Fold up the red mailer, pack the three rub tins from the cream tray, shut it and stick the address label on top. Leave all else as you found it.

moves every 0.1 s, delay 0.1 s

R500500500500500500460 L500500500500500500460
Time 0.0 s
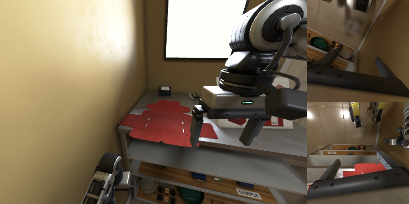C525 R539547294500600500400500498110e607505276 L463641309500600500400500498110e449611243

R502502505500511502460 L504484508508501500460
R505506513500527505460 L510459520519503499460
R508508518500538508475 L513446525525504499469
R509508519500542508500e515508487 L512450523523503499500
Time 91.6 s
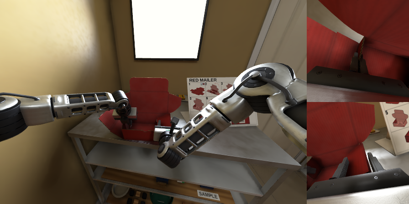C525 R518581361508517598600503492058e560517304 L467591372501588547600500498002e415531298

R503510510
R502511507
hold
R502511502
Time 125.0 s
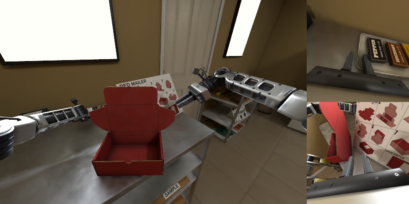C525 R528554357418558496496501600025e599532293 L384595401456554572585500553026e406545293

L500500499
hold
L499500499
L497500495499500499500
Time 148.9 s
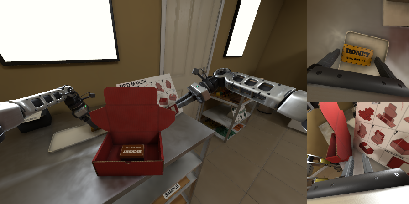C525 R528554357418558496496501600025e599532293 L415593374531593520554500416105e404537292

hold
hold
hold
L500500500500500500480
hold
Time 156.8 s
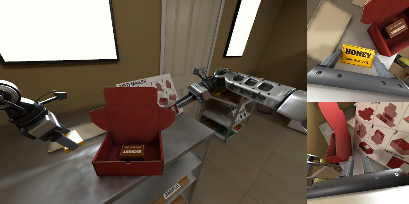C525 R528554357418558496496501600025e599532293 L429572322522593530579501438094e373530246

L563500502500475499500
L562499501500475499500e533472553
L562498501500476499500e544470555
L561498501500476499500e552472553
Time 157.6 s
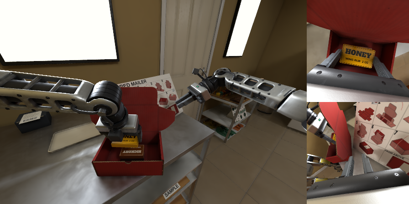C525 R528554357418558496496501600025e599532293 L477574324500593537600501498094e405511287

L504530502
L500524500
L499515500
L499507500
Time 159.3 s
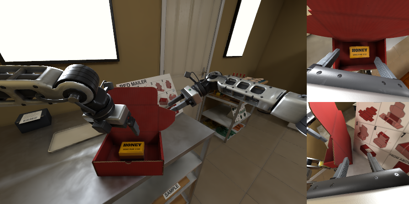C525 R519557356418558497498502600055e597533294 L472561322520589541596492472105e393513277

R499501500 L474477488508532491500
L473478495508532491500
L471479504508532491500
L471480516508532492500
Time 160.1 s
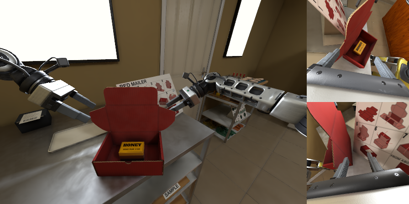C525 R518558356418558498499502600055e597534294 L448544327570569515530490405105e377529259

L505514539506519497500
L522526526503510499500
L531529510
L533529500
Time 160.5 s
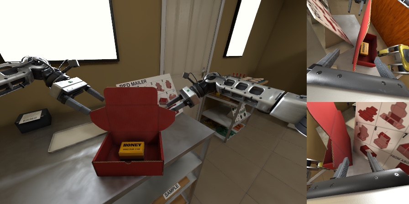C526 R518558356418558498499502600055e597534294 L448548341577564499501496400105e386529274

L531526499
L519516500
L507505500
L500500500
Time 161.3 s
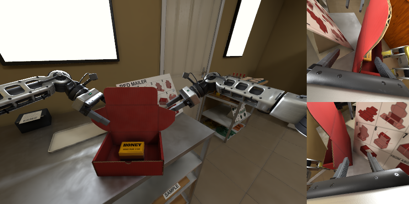C525 R518558356418558498499502600055e597534294 L460558341576565499501497400085e388533277

L499500501500500500460
L500500500500500500460
L500500500500500500468
hold
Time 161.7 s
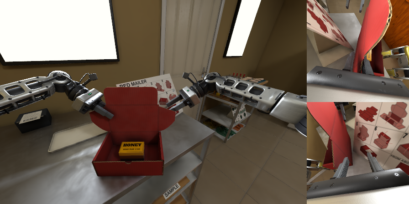C525 R518558356418558498499502600055e597534294 L460558342577564499501497400021e388533277

hold
R500500498
R498502487
R496504475
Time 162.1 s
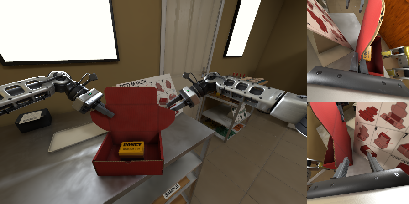C525 R518558355418558498499502600055e599534293 L460558341577564499501497400003e388533277

R493503469
R489500469
R481500474
R474499479
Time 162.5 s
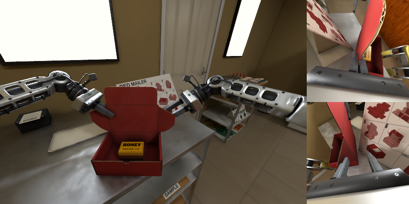C525 R515559345418558498499502600055e604534289 L460558341577564498500497400003e388533277

R469500487
R466500493e484494512
R465500500e479493515
R468499505
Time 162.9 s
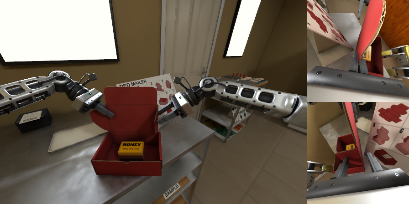C525 R502559338418558498499502600055e599531293 L460557342577564499501497400003e388533277

R481500504
hold
R500500501
hold
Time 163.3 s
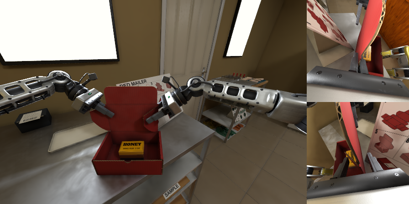C525 R495559339418558498499502600055e595531295 L460558342577564499501497400003e388533277

R500500501500500501460 L501500500500500500540
R500500502500500501460 L501500500500500500540
R500501504500500500465 L497498500500500500535
R500501503 L483487500
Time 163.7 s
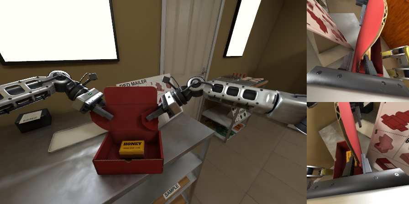C525 R495559340418557498499502600009e595532295 L460558341577564499501497400043e388533277

L468475501500500498500
L461470503500500497500e495489491
L463474507500500497500
L473488522500500497500
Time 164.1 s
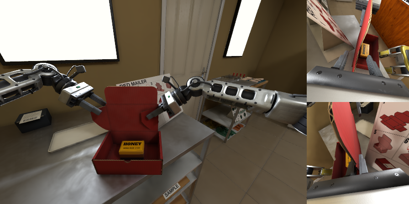C525 R495559341418557497498502600008e595532295 L449549342578562499501497400055e386530275

L484506535500500496500
L494527532500500496500
L499538518
L501532497
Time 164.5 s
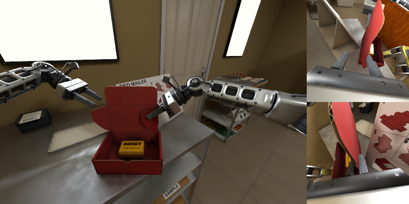C525 R495559341418557497498502600008e595532295 L441552354582558499501497400055e393533283

L503518480
L506507471
L512503469
L520501474
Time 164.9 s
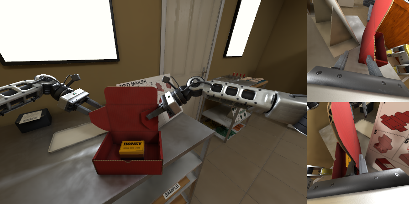C525 R495559341418557497498502600009e595532296 L442559348582557500502498400054e387536277

L526501480
L531500488
L533500494e503497504
L534500501e508496511
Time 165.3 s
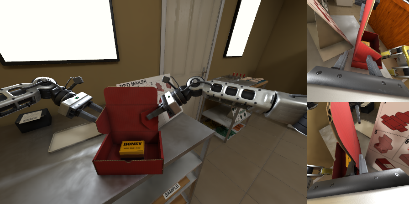C525 R495559340418557497497502600009e595532296 L452559339582558500502498400054e383536271

L531500506e511497515
L519500505
L507500503
hold
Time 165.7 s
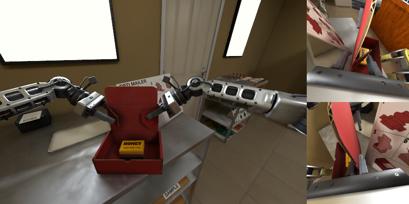C525 R495559341418557497498502600008e595532295 L464559340582558499501497400055e386535276

L500500500
L500500501500500500460
L499500504501501500460
L499500506502502500460
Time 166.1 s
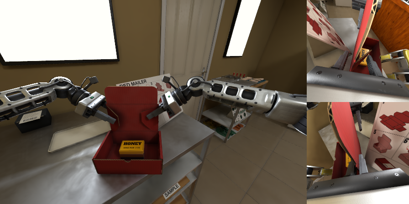C525 R495559341418557498499502600008e595532295 L464559340582558499501498400055e387535276

L499500505
hold
hold
L500501500500500500484
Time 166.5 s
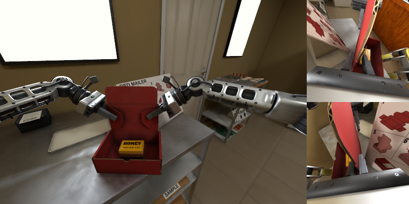C525 R495559341418557498499502600008e595532295 L464559341582558499499499400016e388535277

hold
hold
hold
hold
L500500500500500500540
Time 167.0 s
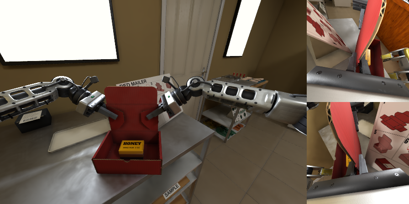C525 R495559341418557497498502600008e595532295 L464559341582558499499499400011e388535277

L500500500500500500540
L501500501500500500524
hold
L491494501
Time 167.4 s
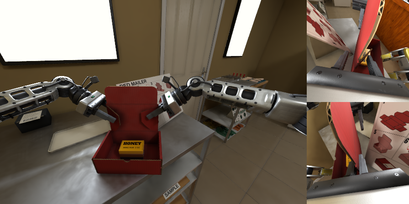C525 R495559341418557497498502600008e595532295 L464559341582558498498499400055e388535278

L474482501
R500501498503500500500 L462472501
R500501493510500499500 L460468501500499501500
R500502489515500499500 L473469501500500506500
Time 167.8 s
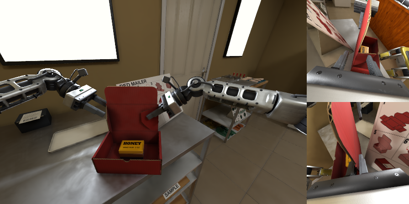C525 R495559340418557500499499600008e595532295 L452551342582558498499499400055e386533275

R500502488517500499500 L492470502501500514500
R500503488517500500500 L512475500501500518500
R500504488518500500500 L526483496501500517500e516473512
R500505488518500499500 L535491492500500515500e516476510
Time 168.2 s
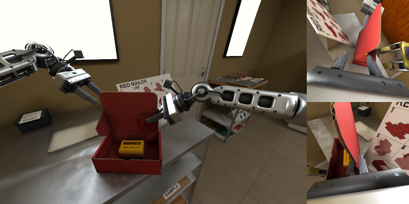C525 R495560335418556515499474597008e601530291 L451539342569573499499500400055e389525278

R500506489517500499500 L540496490500500513500e517480511
R500506490515499499500 L541500487500500511500e517485511
R500506491514499499500 L540501484500500510500e517485509
R500505493510500500500e503491496 L536502480500500510500e516485507
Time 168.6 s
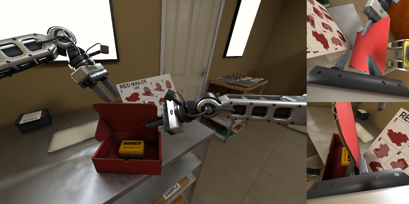C525 R495562330419550529499449586008e605525287 L470538336553585499499500400055e398515283

L532503476500500509500e512486504
L525507474500500507500
L515512473500500505500
L507518476500500504500
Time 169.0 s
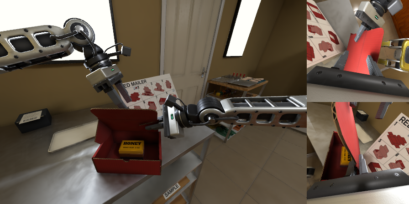C525 R495562329418549531499446584008e606524286 L480540327543590500499500400054e402511284

R500500501500500500500 L503524479500501503500
L502530486499501503500
L501534493499500504500
L500534502500500504500
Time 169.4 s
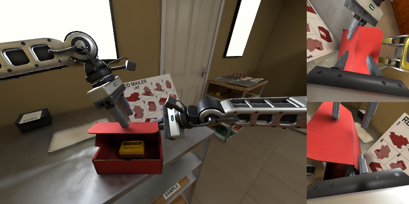C525 R495563329419550530497445583009e606524286 L481550319538592500499500400055e399512283

L500534510500500504500e505507507
L500527512
L499515508500500501500
hold
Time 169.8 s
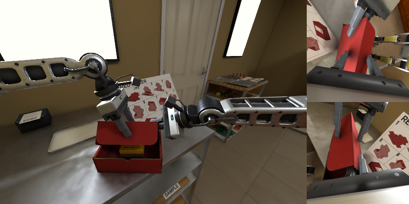C525 R495563329419550531498445584009e606524286 L481559322535594500499500400056e401515285

hold
L499506500
hold
R499498501500501501531 L499505501
L498505503499501501500
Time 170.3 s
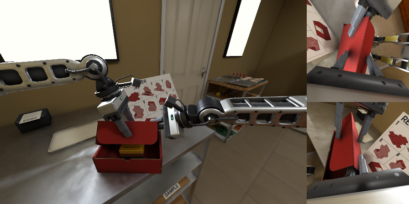C525 R495563329419550531498445584009e606524286 L481560323535594500499501400056e401515285

R509493497 L498506504
R527485489
R541476485499500500500 L499506500503500500500
R545474484498500499500 L499510495510500500500
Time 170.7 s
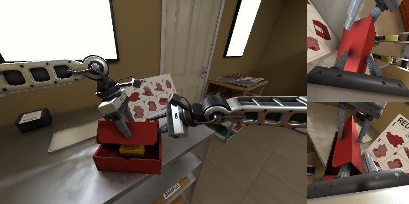C525 R500559328419549531499445583040e610524282 L481561323534594499498500400056e401515286

R542478487496503497500 L499513493515500500500
R538482492492506494500 L499515492517500500500
R533487497488509492500 L499516493518500499500
R527491501486510491500 L499516494518500499500
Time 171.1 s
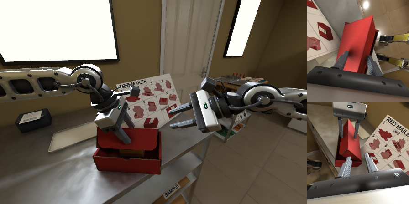C525 R517549322422554532501450586040e621526267 L481565321534592518498519402056e396516282

R523494503486510491500 L499515495516500500500
R520495503487510491500 L500515495514500500500
R515496502490508493500e496487501 L500511496511501500500e496502497
R507498501495504496500 L500506498
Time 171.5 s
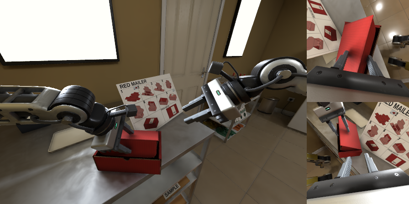C525 R528546323434569531509467594040e621522265 L481571318534585540499543410056e392518278

hold
hold
hold
hold
L499502499494502500508
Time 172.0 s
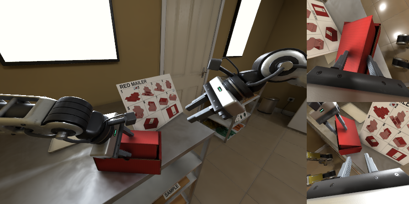C525 R529545323438573530511471595040e621520265 L481573317535583544498547412056e391518278

L498504498488504501500
L498503498484503501500
L499504496481502501500
L500504496480501501500
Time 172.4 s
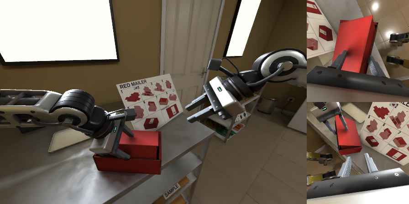C525 R529545323438573530511471595040e621520265 L480573316536588530495534406065e392518278

L500505496480500501500
L500506497481500501500
L500507498483500501500
L500507498487500501500
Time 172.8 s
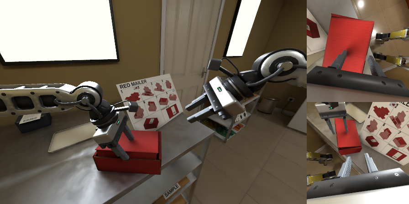C525 R529545323438573530511471595040e621520265 L480575315534594502494504400064e396520283

L501507499491500501500
L501507499495500500500
L500506499
L500505499
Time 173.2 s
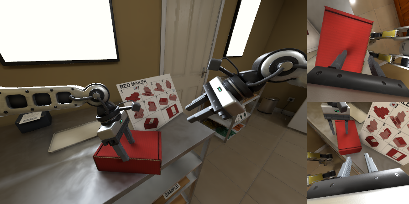C525 R529545323438573530511471595040e621520265 L480577315534594492494493400065e398522285

L500504499
hold
hold
L500488499499500501464e502491499
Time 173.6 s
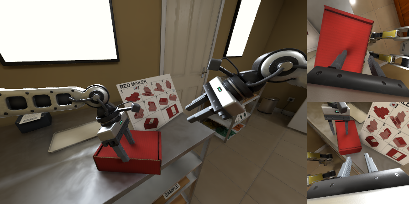C525 R529545323438573530511471595040e621520265 L480578315534594492494494400064e398522285

L497474500499498501500e501486496
L484469505500489500500e489487485
L468476509501478499500e477492474
L456486512502471499500
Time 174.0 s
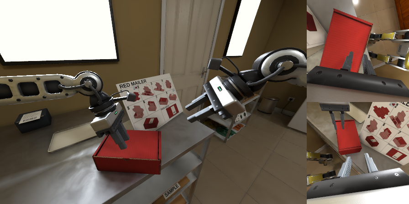C525 R529545323438572530511471595040e621520265 L473567316534594498510494401028e393517279

L451495513503468500500
L450499513503466501500
L449500513502466501500
L448500513502466500500
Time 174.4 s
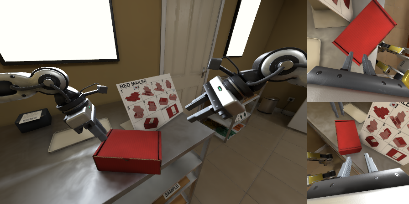C525 R529545323438572530511471595040e621520265 L452566322530594518556498417028e381520264

L448500513503466500500
L448499513503466501500e487506473
L447500512503466501500
L447505512503466500500
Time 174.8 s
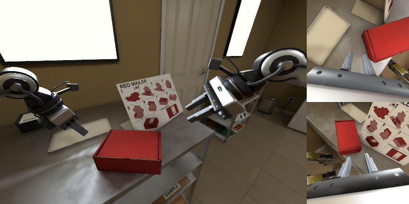C525 R529545323438572530511471595040e621520265 L432566327519593533586500449028e376523255

L447511511503466500500
L447517511502466500500
L448521510502467501500
L448523510502467501500
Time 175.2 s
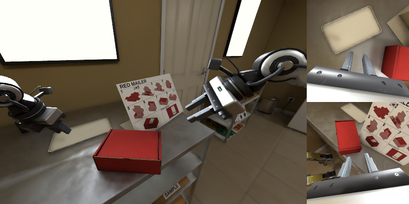C525 R529545323438573530511471595040e621520265 L410571332501591541600501496028e373528247

L448523509503467500500
L448523509503467500500
L451521508503469501500e501500504
L470513505502480501500
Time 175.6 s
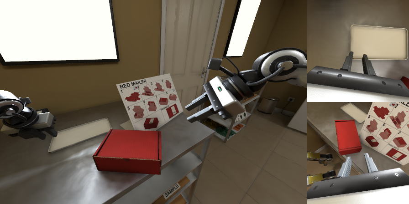C525 R529545323438573530511471595040e621520265 L387581335481590540590500543028e373531246

hold
L500500500
hold
hold
hold
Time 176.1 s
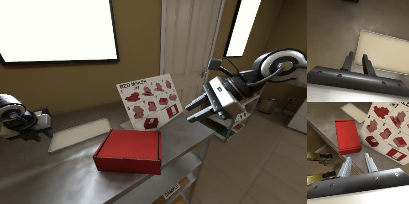C525 R529545323438573530511471595040e621520265 L382583336475589538584500554028e373531247

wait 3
L501512500
L500525499
L500528499
L500522499
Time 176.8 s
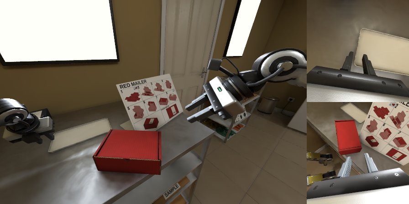C525 R529545323438573530511471595040e621520265 L383590336475589538585500553028e373533247

L500517500
L500514500
L500508500
hold
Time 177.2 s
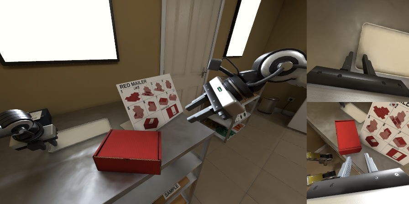C525 R529545323438573530511471595040e621520265 L383597336475589538584500554028e373533248

hold
L500500500500499500494
hold
L500500500500500500494
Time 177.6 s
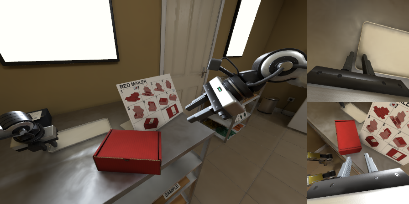C525 R529545323438573530511471595040e621520265 L383597336475589538584500554022e373534248

hold
L500500500500500500494
hold
L500500500500500500497
